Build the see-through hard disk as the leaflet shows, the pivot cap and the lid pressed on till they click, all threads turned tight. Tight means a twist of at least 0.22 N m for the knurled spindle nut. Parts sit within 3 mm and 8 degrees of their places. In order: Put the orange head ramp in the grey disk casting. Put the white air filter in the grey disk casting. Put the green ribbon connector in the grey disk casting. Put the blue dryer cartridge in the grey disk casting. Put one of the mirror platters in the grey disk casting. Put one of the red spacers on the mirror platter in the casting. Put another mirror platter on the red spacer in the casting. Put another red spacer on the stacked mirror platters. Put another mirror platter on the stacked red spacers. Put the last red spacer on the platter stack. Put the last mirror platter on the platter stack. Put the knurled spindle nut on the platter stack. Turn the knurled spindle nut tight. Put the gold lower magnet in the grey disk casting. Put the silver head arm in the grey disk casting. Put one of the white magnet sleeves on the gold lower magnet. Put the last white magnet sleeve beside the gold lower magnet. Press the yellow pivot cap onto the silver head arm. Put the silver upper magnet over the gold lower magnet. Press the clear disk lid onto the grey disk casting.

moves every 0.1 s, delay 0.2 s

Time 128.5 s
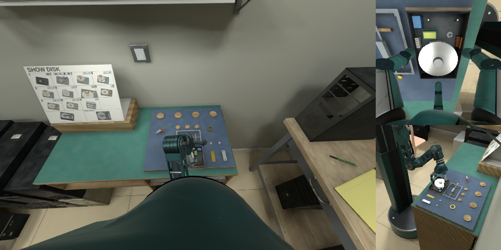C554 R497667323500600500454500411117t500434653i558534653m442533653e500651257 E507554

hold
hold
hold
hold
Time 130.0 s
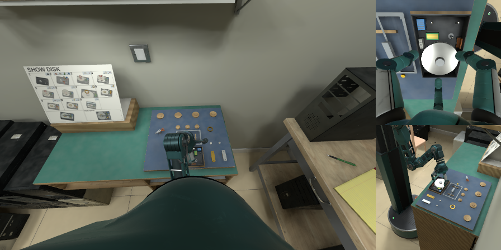C554 R499665326500600500454500411077t500448653i539522651m462522650e500650261 E507554

R535500541t500512491i490494489m509495490
R536500543t500511488i497498494m503498495
R537499544t500512488i497498498m503499498
R536499543t500506497i499499499
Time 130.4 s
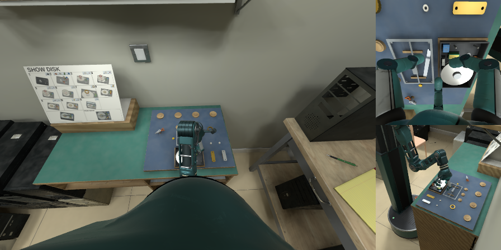C554 R512665342500600499454499411049t500462644i526515637m474515637e503647274 E507554

R534500541t500499503i498499499m502499499
R531501538t500497501i499499500m501500500
R527505533t500501495
R522509527t500504494
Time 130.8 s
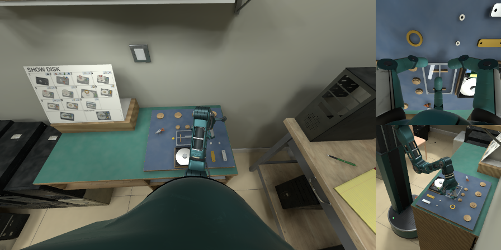C554 R527666360500600499454499411045t500466642i525515636m475514636e509640288 E507554

R516512519t500501498
R510511513t500500501i498499499m502499499
R505507507t500501500i501500500m500500501
R502504503t500501499i499499499m501499499
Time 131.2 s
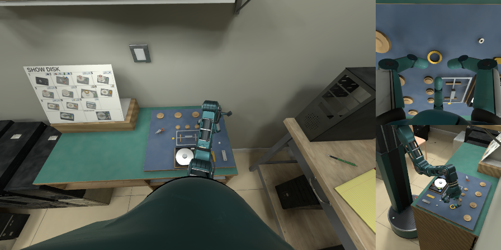C554 R534670369500600499454499411043t500468637i525514636m475514636e513636294 E507554

Rm501499500
R500501500t500502500i501500500m499500500
hold
hold
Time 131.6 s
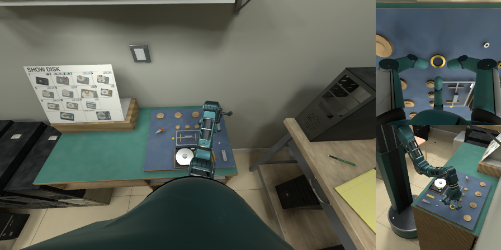C554 R535671370500600500454500411041t500471637i525514636m475514636e513636294 E507554

hold
R500501500
Re500495498
Re499491496
Re499488496
Re499487495
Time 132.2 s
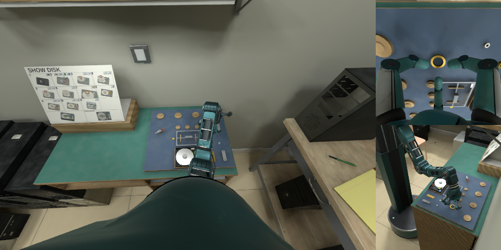C554 R535673370500600500454500411041t500471637i525514636m475514636e513637293 E507554

Re499484495
Re499483495
Re499483495
Re499482496
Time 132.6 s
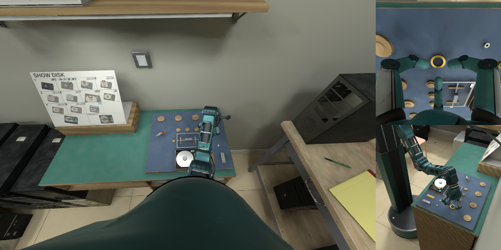C554 R535681370500600500454500411041t500471637i525514636m475514636e513638291 E507554

Re499481496
Re500482497
Re500484498
R500499500e500486498
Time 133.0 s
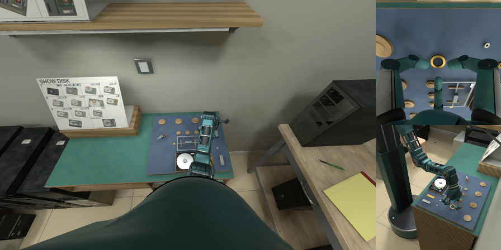C554 R535690370500600500454500411041t500471637i525514636m475514636e512639290 E507554

Re500489499
hold
Re500496499
hold
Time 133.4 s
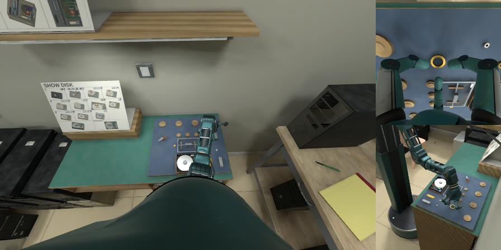C554 R535695370500600500454500411041t500471637i525514636m475514636e512639290 E507554

hold
hold
hold
R500501500
R500504500500499500500
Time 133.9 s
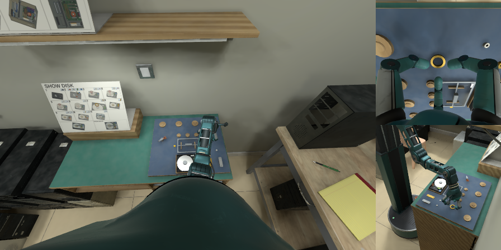C554 R535695370500600500454500411041t500471637i525514636m475514636e512639290 E507554

R501508500
R501511500
R501511500
R500510500
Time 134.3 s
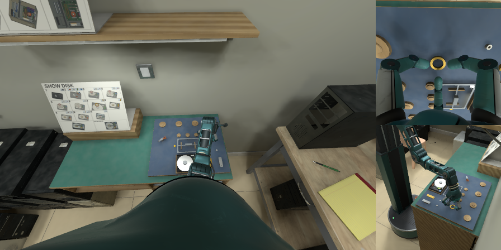C554 R535699370500600500455500411041t500471637i525514636m475514636e512639290 E507554

R500506500
R500503500
hold
hold
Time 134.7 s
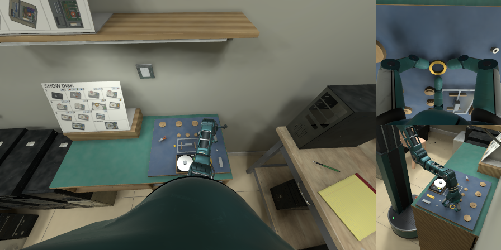C554 R535701370500600500455500411041t500471637i525514636m475514636e513639290 E507554

hold
Rt500506500i496498501m505497500
Rt500510500i491495501m509495500
Rt500502499i498499499m502499499
Rt500501498i497498497m503498498
Ri498499497
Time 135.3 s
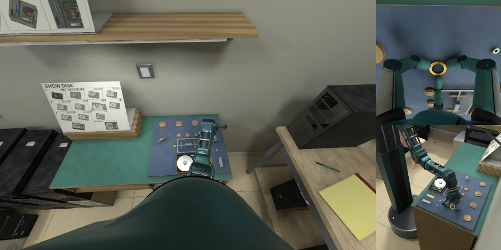C554 R535701370500600500455500411031t500477637i521512637m479512637e513639290 E507554

Rt500502499i497498499m503498499
Rt500502500
Rt500501500i498499500m502499500
R500499500m502499499
R500497500
R497491497
R492483491
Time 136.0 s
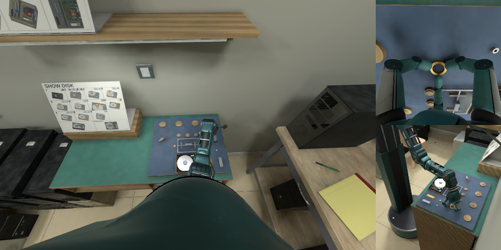C554 R535701370500600500455500411030t500477636i520512636m480512636e513639290 E507554

R484481481
R474485469
R467492460
R464497457t500502499i497498498m503498498
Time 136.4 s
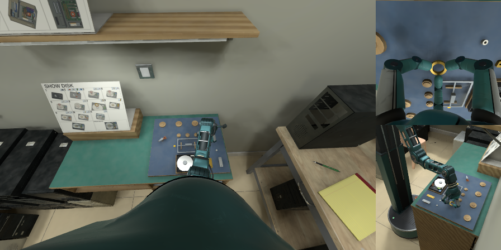C554 R530695364500600500455501411030t500477636i520512636m480512636e509644281 E507554

R464499456
R464500456
R465501458
R467501460
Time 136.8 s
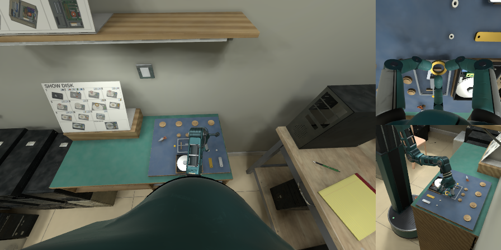C554 R516693346500600501455501411030t500477636i520512636m480512636e503650263 E507554

R470501464
R475501470499501501500
R481500478
R487500485
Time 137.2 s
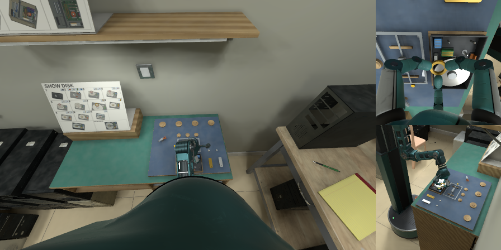C554 R502693330501600501455501411030t500477636i520512636m480512636e502651249 E507554

R492500490t500501500i498499499m502499500
R495501495
R498500498m502499499
hold
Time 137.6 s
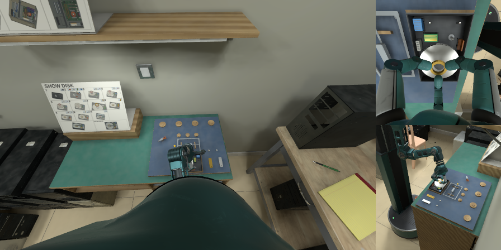C554 R497693323500600500454500411030t500477636i520512636m480512636e503652245 E507554

R500500500
hold
hold
hold
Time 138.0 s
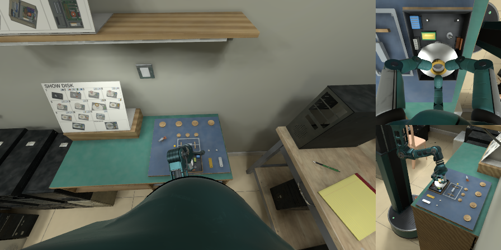C554 R497693323500600500454500411030t500477636i520512636m480512636e503652245 E507554

R500500501
R500501501
R500504501
R500506501
R500506500
R500505500
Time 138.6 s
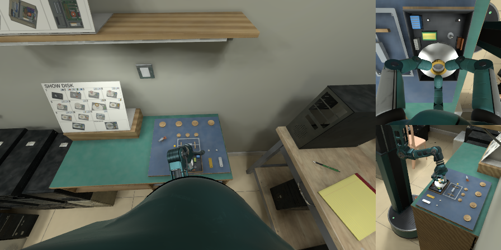C554 R497695324500600500454500411030t500477636i520512636m480512636e503652245 E507554

hold
R500501500
hold
hold
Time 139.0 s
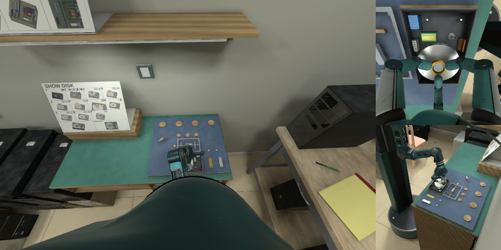C554 R497696324500600500454500411030t500477636i520512636m480512636e503652245 E507554

Ri499499500m501500500
Rt500499500i499500500
Ri501501500m499501500
Rt500498500i502501500m498501500
R500501500t500497500i503502500m497502500
Rt500496500i503502500m497502500
Rt500495500i504502500m496502500
hold
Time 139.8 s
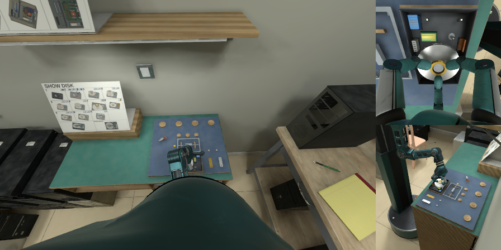C554 R497696324500600500454500411035t500474636i522513636m478513636e503652245 E507554

hold
hold
R500499500m499501500
R500496500
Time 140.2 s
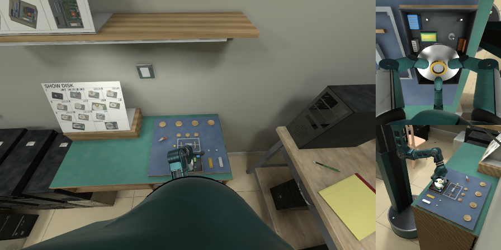C554 R497696324500600500454500411043t500470636i526515636m475515636e503652245 E507554

R500494500501500498500
R501495500501500496500
R503496500500500493500
R504496500500500490500
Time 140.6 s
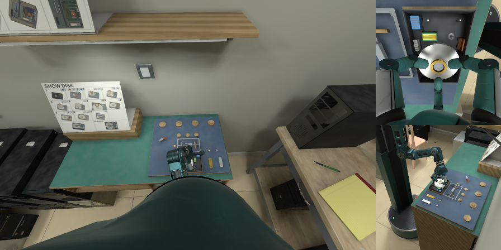C554 R497695324503600501454502411044t500470636i526515636m474515636e503652245 E507554

R504498500500500491500
R502499500500500494500
R502499500500500497500
hold
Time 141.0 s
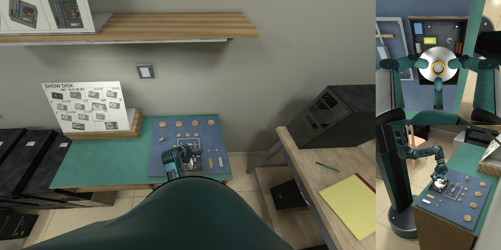C554 R499693324514599501455507411044t500470636i526515636m474515636e503652246 E507554

hold
hold
R500505501
R501508503
R504507508
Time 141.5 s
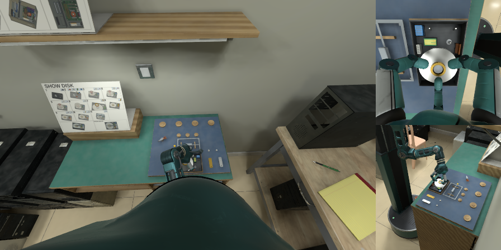C554 R499693324515599501455508411044t500470636i526515636m474515636e502652246 E507554

R507504512
R513504511500500499500m499500502
R519504507m500500503
R521504499
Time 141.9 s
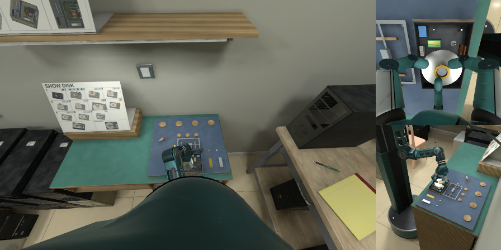C554 R501695328515599501455508411044t500470636i526515636m474515634e502652249 E507554

R520504490m500500504
R513505481m500500504
R505504478
R496504479m497502504
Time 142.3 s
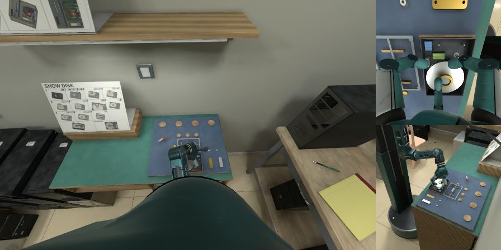C554 R508695326515599502455508411042t500470636i526515636m475514635e503652245 E507554

R489504484m495503505
R484504491
R481504499m493504505
R483504508m491505506
